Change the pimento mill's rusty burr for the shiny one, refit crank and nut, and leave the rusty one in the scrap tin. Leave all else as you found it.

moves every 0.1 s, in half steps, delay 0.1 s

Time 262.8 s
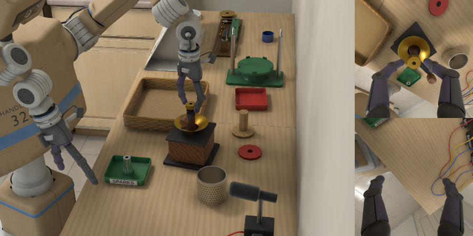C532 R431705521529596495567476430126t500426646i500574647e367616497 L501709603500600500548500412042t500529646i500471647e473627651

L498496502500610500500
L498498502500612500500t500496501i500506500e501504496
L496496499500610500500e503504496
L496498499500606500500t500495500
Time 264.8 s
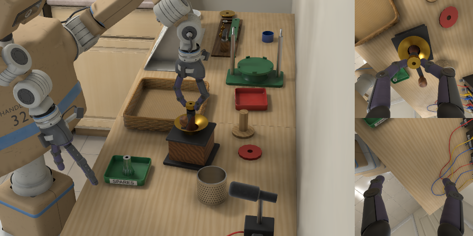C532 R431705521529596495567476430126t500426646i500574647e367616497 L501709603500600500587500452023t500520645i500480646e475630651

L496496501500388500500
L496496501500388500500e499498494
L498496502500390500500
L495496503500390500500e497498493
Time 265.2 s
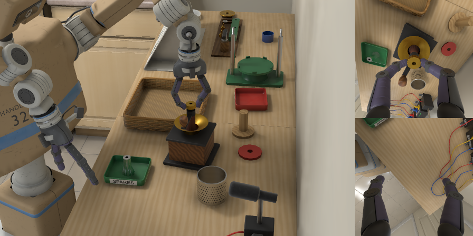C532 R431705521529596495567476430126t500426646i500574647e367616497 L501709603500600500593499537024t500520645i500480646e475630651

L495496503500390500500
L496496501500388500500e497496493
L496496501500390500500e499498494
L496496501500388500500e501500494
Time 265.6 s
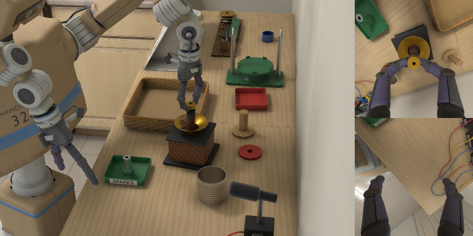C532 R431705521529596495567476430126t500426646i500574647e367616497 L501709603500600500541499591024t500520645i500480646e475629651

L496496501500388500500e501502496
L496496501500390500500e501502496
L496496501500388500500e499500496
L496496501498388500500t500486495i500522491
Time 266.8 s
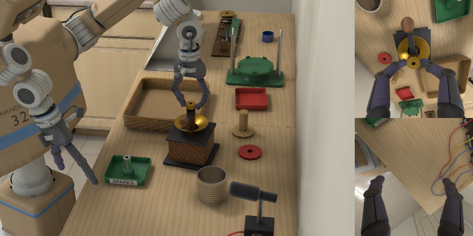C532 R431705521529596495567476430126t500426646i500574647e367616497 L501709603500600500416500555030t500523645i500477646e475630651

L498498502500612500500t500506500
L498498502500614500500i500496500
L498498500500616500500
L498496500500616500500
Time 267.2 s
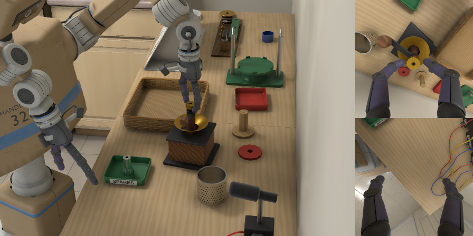C532 R431705521529596495567476430126t500426646i500574647e367616497 L501709603500600500482500598041t500529646i500471647e473627651

L498496502500612500500e501502496
L496498501500614500500
L498498502500614500500e503506496
L498496500500614500500
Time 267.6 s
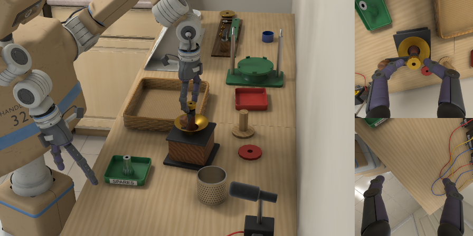C532 R431705521529596495567476430126t500426646i500574647e367616497 L501709603500600500557500582041t500529645i500471647e472627651

L498498502500614500500e505504495
L496498501500614500500
L496498501500612500500e505504497
L498498500500614500500
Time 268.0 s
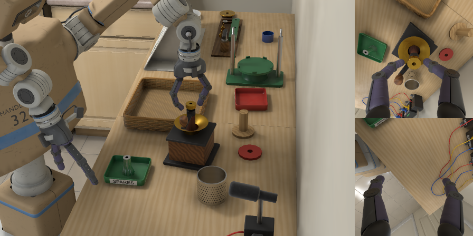C532 R431705521529596495567476430126t500426646i500574647e367616497 L501709603500600500599500516041t500529645i500471647e473627651

L498498500500616500500e503504494
L498496500500616498500
L496496501500614498500e502504498
L496496501500614500500
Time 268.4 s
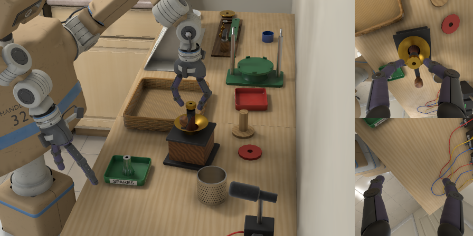C532 R431705521529596495567476430126t500426646i500574647e367616497 L501709603500600500580500440041t500529645i500471647e472627650

L498498502500614500500e503506496
L498498500500614500500
L498498502500612500500e503504496
L498496502500612500500
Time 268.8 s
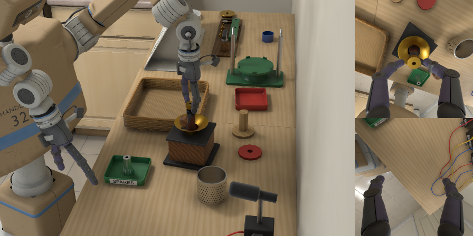C532 R431705521529596495567476430126t500426646i500574647e367617497 L501709603500600500522500402041t500529645i500471647e472627650

L498498502500614500500t500495500i500505500e505504497
L496498501500614500500t500491500e505504497
L498498502500606500500t500496500i500505500
L498498500500570500500t500496500i500505500e501502496
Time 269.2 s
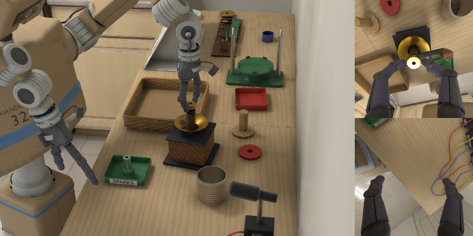C532 R431705521529596495567476430126t500426646i500574647e367616497 L501709603500600500445500416032t500523646i500475647e473627651

L498496500500528500500t500501500i500505500
Lt500498500i500504499
Lt500492498i500511496
L496498501500492500500t500485495i500520492
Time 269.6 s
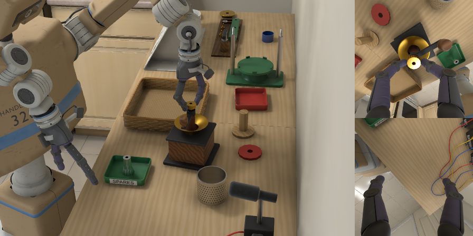C532 R431705521529596495567476430126t500426646i500574647e367616497 L501709603500600500429500430027t500522646i500479646e473627650

L496498501500458500500t500483494i500524490
L496496501500418500500
L498496502500394498500t500484494i500524490
L498496502500392498500
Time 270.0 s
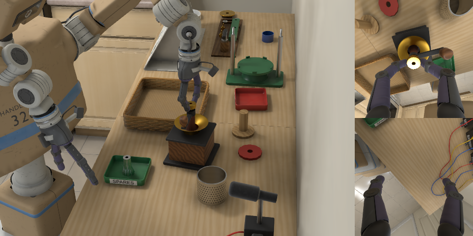C532 R431705521529596495567476430126t500426646i500574647e367616497 L501709603500600500468500405024t500520645i500480646e474629651

L496496501500390500500e503504494
L498498502500390500500
L498496502500390500500e497498493
L496496501500390500500
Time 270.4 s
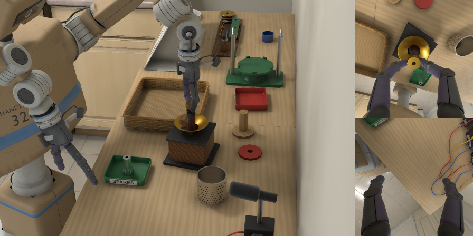C532 R431705521529596495567476430126t500426646i500574647e367616497 L501709603500600500543500410024t500520645i500480646e475630651

L496496501500390500500e497496493
L498496502500392500500
L496496501500392500500e499498494
L496498501500390500500
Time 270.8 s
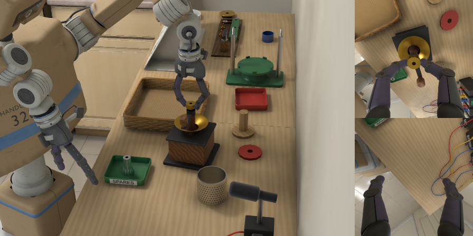C532 R431705521529596495567476430126t500426646i500574647e367616497 L501709603500600500590500456024t500520645i500480646e475630651

L496496501500388500500e499498492
L496496501500390500500e499498494
L496496501500390500500
L496496501500392500500e501502494
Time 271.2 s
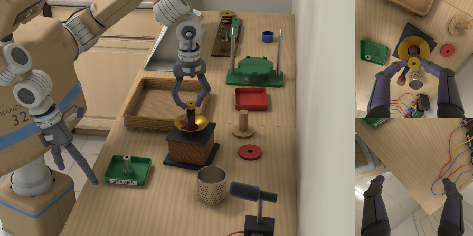C532 R431705521529596495567476430126t500426646i500574647e367616497 L501709603501600500591499541024t500520645i500480646e475630651

L496498501500392500500e499500494
L496496501500390500500e497498493
L496496501500392500500
L496496501500390500500e499500494
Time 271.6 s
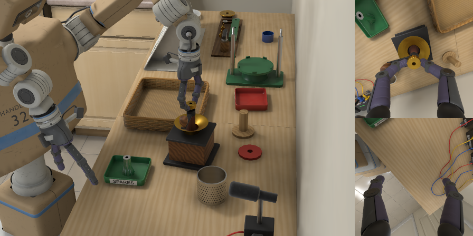C532 R431705521529596495567476430126t500426646i500574647e367616497 L501709603501600501537499593024t500520645i500480646e475630651

L496496501500390500500
L496496501500392500500e499498496
L496496501498390500500
L496496501498390500500e499500496
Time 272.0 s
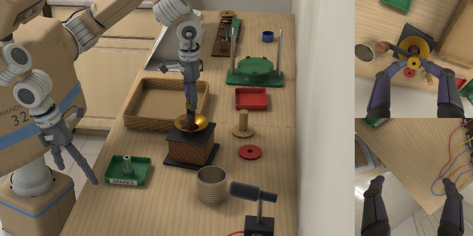C532 R431705521529596495567476430126t500426646i500574647e367616497 L501708603500600500462500592024t500520645i500480646e475630651

L496496501500390500500e499500494
L496494501500398500500
L496490499500434500500
L498490502500472500500
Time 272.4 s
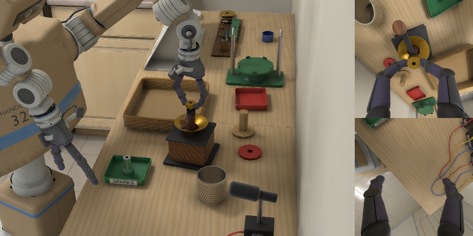C532 R431705521529596495567476430126t500426646i500574647e367616497 L501708603500600500415500552023t500520645i500480646e475630651

L498490500
L498494500
hold
hold
L496482501e487484494
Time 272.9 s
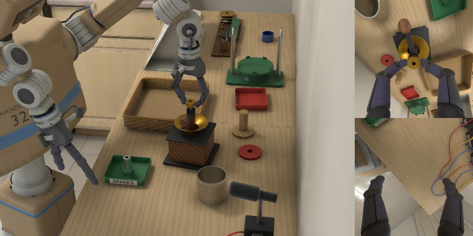C532 R431705521529596495567476430126t500426646i500574647e367616497 L501707603500600501412500548023t500520645i500480646e475630651

L494468501500504500500e475472492
L481470505500522500500e477474503
L468484510500544500500e486484516
L457510516500564500500e496494528
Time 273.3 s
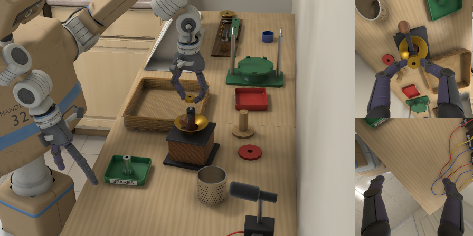C532 R431705521529596495567476430126t500426646i500574647e367616497 L499703604500600500417500556023t500520645i500480646e471625652

L451532519500576500500e507508533
L447542521500582500500
L443544520500584502500
L443544520500584502500
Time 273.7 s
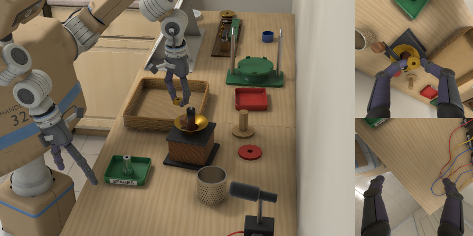C532 R431705521529596495567476430126t500426646i500574647e367616497 L489710607501600500458500591023t500520645i500480646e472627660

L443546520500584502500
L443546520500584500500e506510513
L443546520500584500500e505508505
L445550520500586500500e510512499
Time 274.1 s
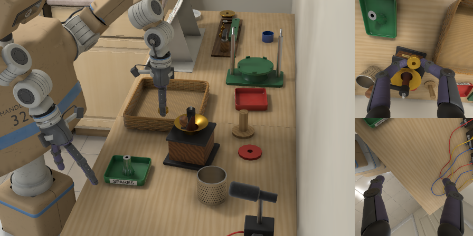C532 R431705521529596495567476430126t500426646i500574647e367616497 L478719611501600500516500599023t500520645i500480646e474629663

L451554519500586502500e519524493
L462560515500586502500t500483493i500523491e526536486
L472566510500580500500e532546476
L483574506500558500500e538562473
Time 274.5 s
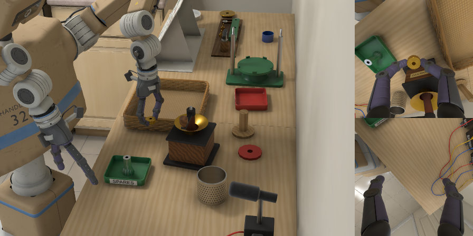C532 R431705521529596495567476430126t500426646i500574647e367616497 L470730615500600500564500577023t500520645i500480646e477632662

L490578503500534500500e540570473
L496566501
L498550502
L498532502
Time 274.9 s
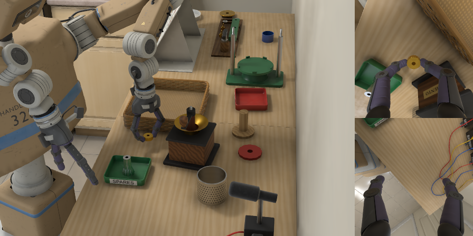C532 R431705521529596495567476430126t500426646i500574647e367616497 L468747615500600500584500555023t500520645i500480646e485647656

L498522502t500488496i500518494e509526493
L498510500t500496499i500506499e507520497
L498504500t500501500i500499500
Lt500503500i500497500
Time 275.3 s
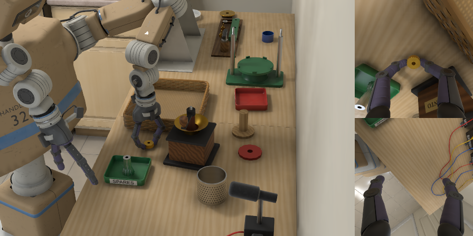C532 R431705521529596495567476430126t500426646i500574647e367616497 L468751615500600500583500555025t500520646i500479647e486650655

Lt500505500i500495500
Lt500506500i500494500
Li500494500
L498494500t500506500i500491500
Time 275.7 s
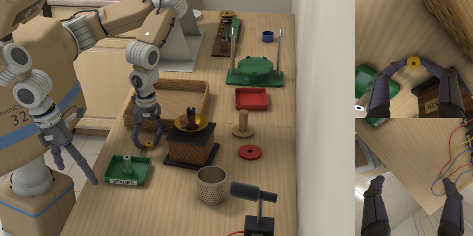C532 R431705521529596495567476430126t500426646i500574647e367616497 L468751615500600500583500555033t500525646i500476646e486650655

L498482500t500516500i500479499
L498464500t500527500i500471499
L496442501t500531500i500467500
L498428500500506498500t500522500
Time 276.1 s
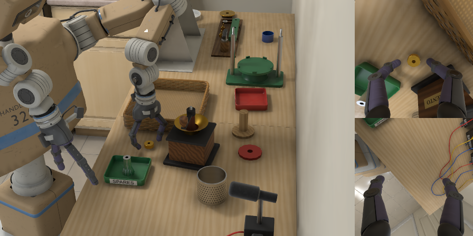C532 R431705521529596495567476430126t500426646i500574647e367616497 L468747615500600500583500555078t500547646i500453646e485646657

L500420498499532496500t500514500i500488500
L503420496499562494500
L507424493499582490500e470450524
L512428490500588488500e469456520
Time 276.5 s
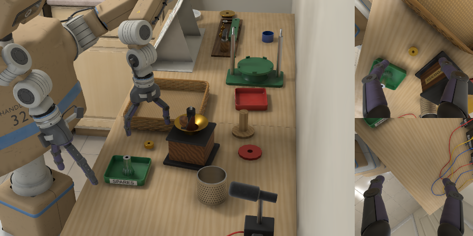C532 R431705521529596495567476430126t500426646i500574647e367616497 L468733615503600499593498536113t500565646i500436646e481638662

L520430485500592486500e471464516
L527434480502590486500e478472511
L532440476504588484500e481474503
L534444473505590482500e482478497
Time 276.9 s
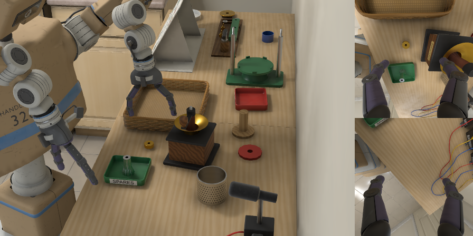C532 R431705521529596495567476430126t500426646i500574647e367616497 L474718611510599494594488467114t500566646i500436646e474629666

L538448471506590483500e485480494
L543452470509590481500e486482488
L545452468509590479500e486482486
L543452470509588479500e486482486
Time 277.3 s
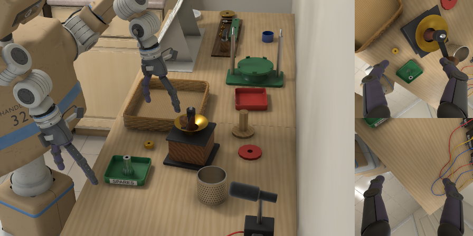C532 R431705521529596495567476430126t500426646i500574647e367617497 L482708605517598490554482418114t500566646i500436646e470625665

L543452468513588478500
L543456470513586478500
L538466473513576480500
L531478478511562481500
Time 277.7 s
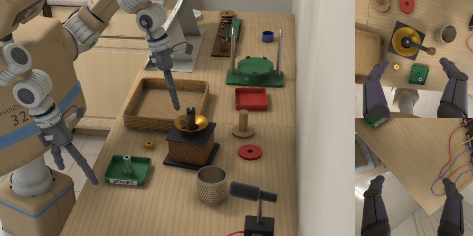C532 R431705521529596495567476430126t500426646i500574647e367616497 L492699598524596486495487401114t500566646i500436646e468622661

L518496484508540487500
L509510491503522492500
L502514498501510496500
L500512502
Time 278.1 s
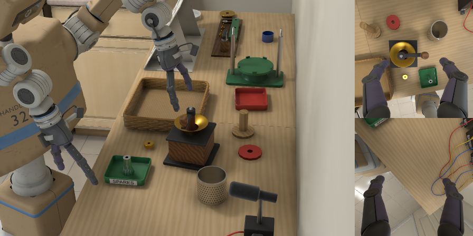C532 R431705521529596495567476430126t500426646i500574647e367616497 L496699595527595484469493405114t500566646i500436646e469623660

L498506502
L496502501
hold
hold
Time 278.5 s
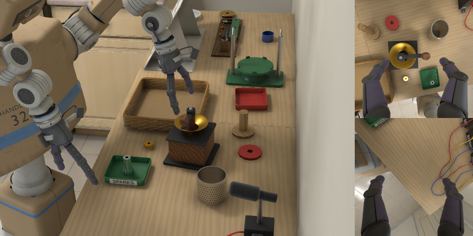C532 R431705521529596495567476430126t500426646i500574647e367616497 L496700595527595484468493405114t500566646i500436646e469623660

L498498500
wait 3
L502512498500498500500
L508530497
L508544497500496500500
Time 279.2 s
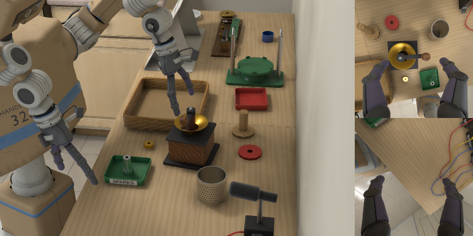C532 R431705521529596495567476430126t500426646i500574647e367616497 L497704595527595484469493405114t500566646i500436646e471625659

L504546499t500493500i500506500
L498540500t500487500i500512500e512514488
L496528501i500512500
L496514501500498500500t500492500i500505500
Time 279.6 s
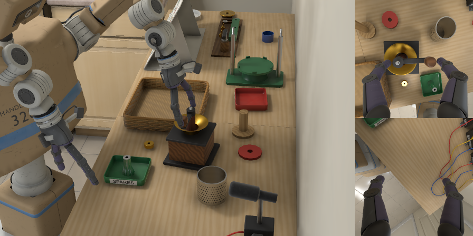C532 R431705521529596495567476430126t500426646i500574647e367616497 L498712595528595484470493405095t500556646i500444646e473627657

Lt500502500
L498500500500500500500t500499501i500513501
Lt500492501i500524500
Lt500485501i500531499
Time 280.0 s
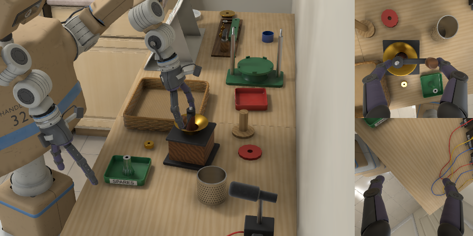C532 R431705521529596495567476430126t500426646i500574647e367616497 L498713595528595485471493405093t500556647i500446646e474628657

Li500529499
L498494498t500481500i500532497
L498482498
L498466498
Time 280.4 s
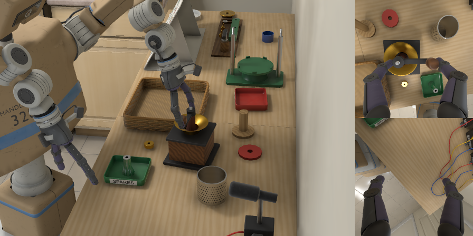C532 R431705521529596495567476430126t500426646i500574647e367616497 L498712595527595485471493405091t500555647i500447647e473628657

L498446498
L497436495
L490450482
L480476469
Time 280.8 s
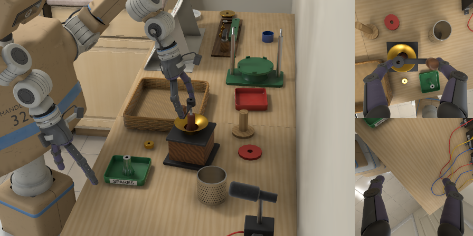C532 R431705521529596495567476430126t500426646i500574647e367616497 L497702593528595484471493405091t500555647i500448647e470624657

L471510451
L465538436
L456558423
L452566414
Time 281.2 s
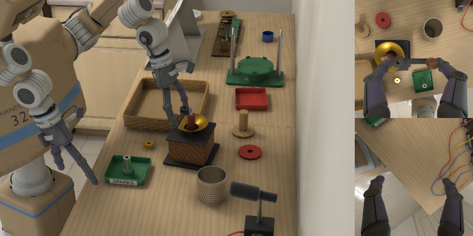C532 R431705521529596495567476430126t500426646i500574647e367616497 L491709581528595485471493405091t500555647i500448647e470625644

L450568412500502500500e493532394
L452568414e486538397
L455580421e488550401
L465590436e494562416
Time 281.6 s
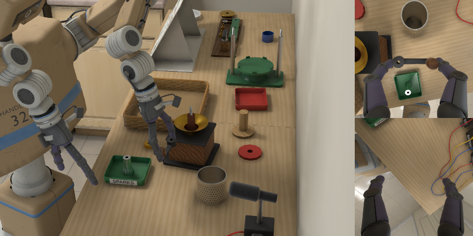C532 R431705521529596495567476430126t500426646i500574647e367616497 L481724563527595485470494405091t500555647i500448647e468633622

L479598463e503566438
L490598484
L496578499
L497558504
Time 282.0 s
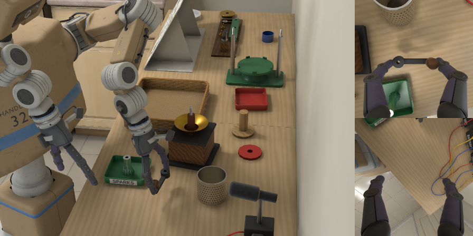C532 R431705521529596495567476430126t500426646i500574647e367616497 L478744558527595485470494405091t500555647i500448647e468646612

L499536504
L500522502t500486500i500524499
L500512502t500495500i500508500
Lt500501500i500499500
